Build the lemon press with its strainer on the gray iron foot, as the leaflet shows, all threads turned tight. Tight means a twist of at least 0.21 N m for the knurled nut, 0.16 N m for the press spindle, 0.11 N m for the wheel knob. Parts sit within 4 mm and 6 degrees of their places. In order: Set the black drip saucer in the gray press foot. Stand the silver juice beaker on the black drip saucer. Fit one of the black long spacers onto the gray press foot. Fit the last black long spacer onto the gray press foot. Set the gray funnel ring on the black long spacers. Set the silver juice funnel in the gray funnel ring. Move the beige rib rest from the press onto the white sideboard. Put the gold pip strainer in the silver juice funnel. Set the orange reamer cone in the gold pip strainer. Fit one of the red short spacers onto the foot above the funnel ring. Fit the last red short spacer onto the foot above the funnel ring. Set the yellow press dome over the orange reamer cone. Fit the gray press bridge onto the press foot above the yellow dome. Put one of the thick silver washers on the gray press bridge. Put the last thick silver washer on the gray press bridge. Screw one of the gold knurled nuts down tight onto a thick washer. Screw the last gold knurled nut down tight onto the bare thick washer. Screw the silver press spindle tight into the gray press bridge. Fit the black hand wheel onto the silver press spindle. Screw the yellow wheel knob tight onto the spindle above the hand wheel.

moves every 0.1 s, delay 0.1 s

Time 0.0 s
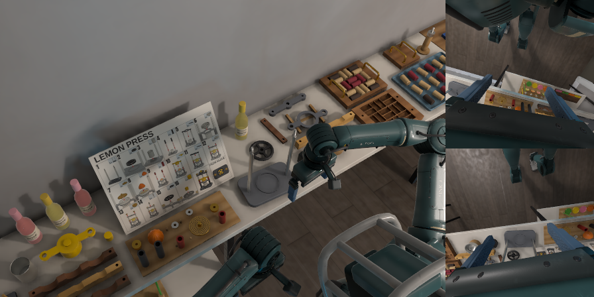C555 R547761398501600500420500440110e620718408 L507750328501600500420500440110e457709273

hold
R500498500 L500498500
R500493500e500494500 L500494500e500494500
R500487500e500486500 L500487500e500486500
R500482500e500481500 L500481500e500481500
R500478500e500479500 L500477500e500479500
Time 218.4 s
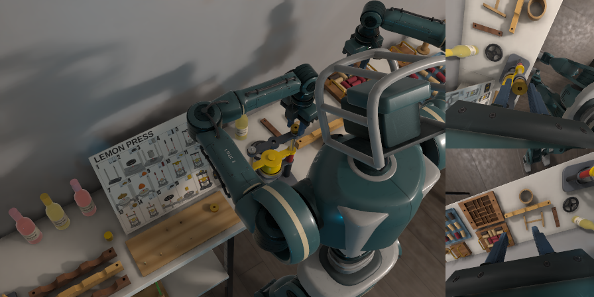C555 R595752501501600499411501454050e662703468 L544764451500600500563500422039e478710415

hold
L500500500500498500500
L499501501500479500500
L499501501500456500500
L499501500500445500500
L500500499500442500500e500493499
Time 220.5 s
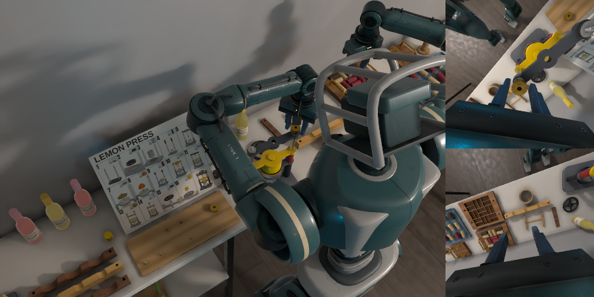C555 R595752501501600499411501454050e662703468 L544765451500600500404500527039e479699414

L500500500500441499500e502490498
L500500500500442500500
L500500500500441500500
L500500500500441500500e504489498
L500500500500441500500
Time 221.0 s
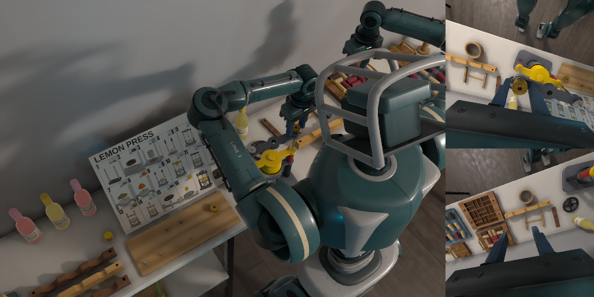C555 R595752500501600499411501454050e662703468 L544765451500600500433500426039e481693413

L501500500500442500500
L500500500500443500480e505488498
L500500500500461500500
L500500500500484500500
hold
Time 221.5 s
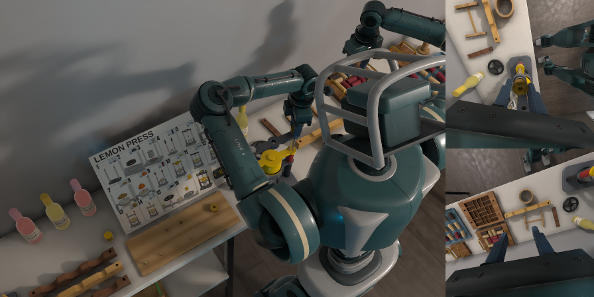C555 R595752500501600499411501454050e662703468 L544765451500600500516500401029e483689412

L500500500500502500500
L500500500500520500500
L500500500500543500500e496508501
L500500500500556500500
L500500500500559500500
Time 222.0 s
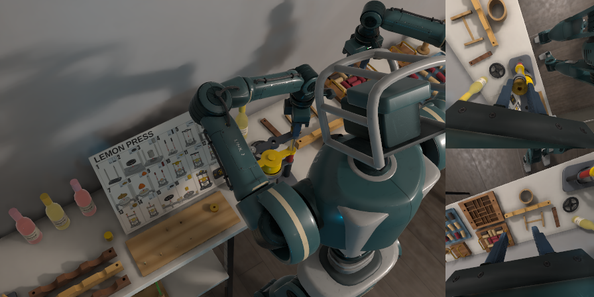C555 R595752500501600499411501454050e662703468 L544765451500600500475500403029e481692412

L500500500500559500500e496511502
L500500500500559500500
L500500500500559500500
L500500500500559500500e497508501
L500500500500559500500
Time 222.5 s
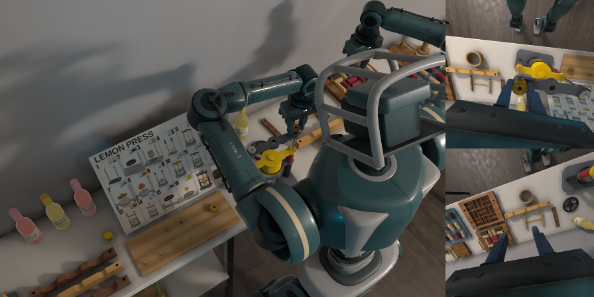C555 R595752501501600499411501454050e662703468 L544765451500600500402500479029e479698413

L499500500500559500500
L499500500500558500500e499506501
L499500500500559500500
L499500500500559500500
L499500500500558501500
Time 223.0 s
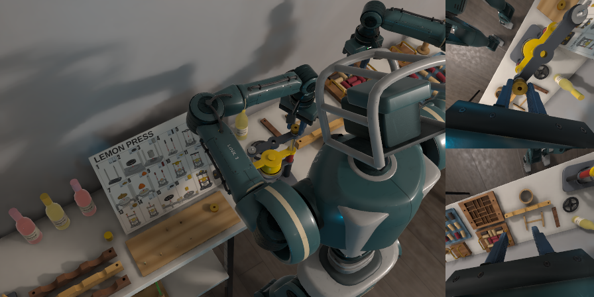C555 R596752500501600499411500454050e662703468 L544765451500600500438500579029e478703414

L499500500500558501500e500505501
L499500500500559500500
L499500501500558500500
L499500501500559501500e501503501
L499500501500559501500
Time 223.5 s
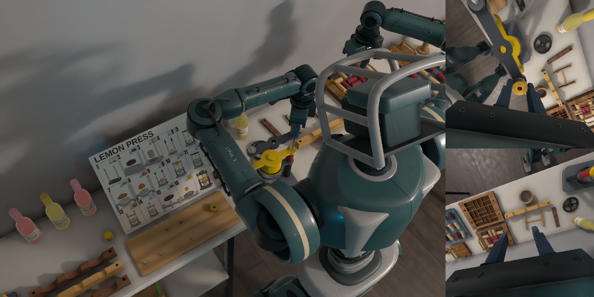C555 R595752500501600499411500454050e662703468 L544765451500600500532500595029e478706414

L499500501500559500500
L499500501500558500500e499503500
L499500501501559500500
L499500501501559500500
L499500501500558501500
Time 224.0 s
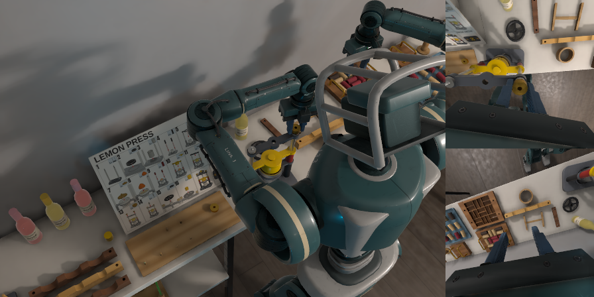C555 R595752500501600499411501454050e662703468 L544765450500600500600500502029e477709415

L499500501500558500500e500501500
L499500501500558500500
L499500501501539500500
L499500501501516500500
hold
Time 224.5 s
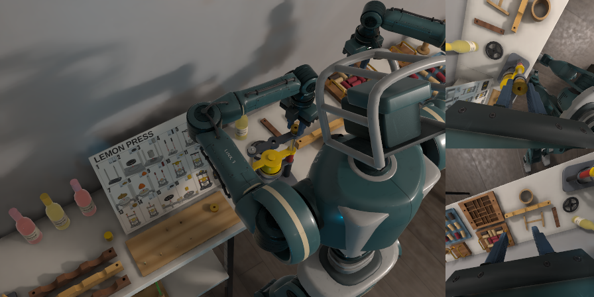C555 R595752500501600499411500454050e662703468 L544765450500600500566499425029e477710415

hold
L499500501500500500510
hold
hold
hold
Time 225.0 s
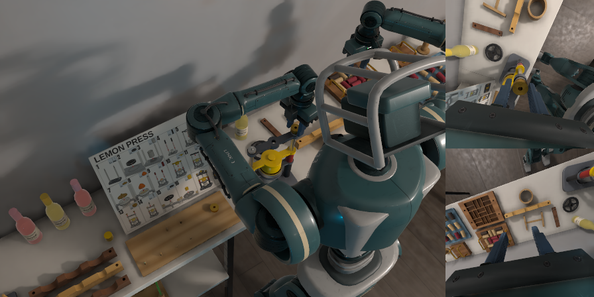C555 R595752501501600499411501454050e662703468 L544765451501600500563499423039e477710415

L501500500500490501500
L501500500500468500500
L500500500500449500500e501495500
L500500499500442500500
L500499499500442500500
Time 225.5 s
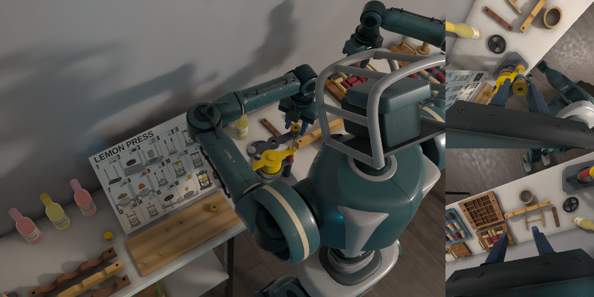C555 R595752501501600499411501454050e662703468 L544765451500600500594500467039e478709415

L500500500500442500500e499496499
L500500501500441500500
L501500500500441500500e500493499
L501500500500440500500
L500500500500441500500
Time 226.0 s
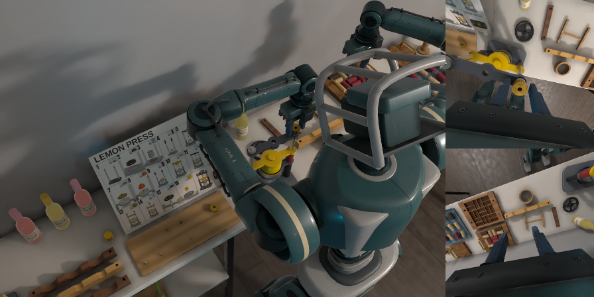C555 R595752500501600499411501454050e662703468 L544765451500600500572500569039e478706414

L500500500500441500500
L500500500500441500500e501492499
L500500500500441500500
L500500500500442500500
L500500499500441500500e501492499
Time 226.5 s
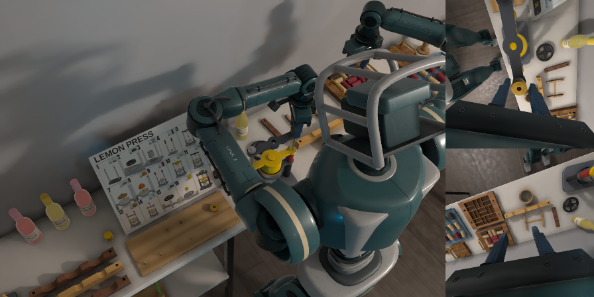C555 R595752500501600499411501454050e662703468 L544765451500600500470500596039e478703414

L500500500500441500500
L500500500500441500500
L500500500500442500500e502491499
L500500500500441500500
L500500500500440500500
